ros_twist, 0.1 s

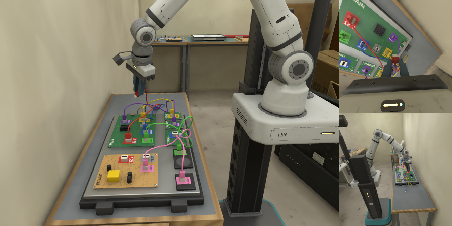R -7 -524 171, -28 -14 -95, -73 -61 31, 19. Base. Camera 873 -448 468, -91 4 -41, 5 100 -1

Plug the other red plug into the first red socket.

twist: {linear: {x: 0.193, y: -0.020, z: 0.003}, angular: {x: 0.75, y: 0.55, z: 0.77}}
gripper: {position: 0.000}
cmd_vel: {linear: {x: 0.000, y: 0.000}, angular: {z: 0.00}}
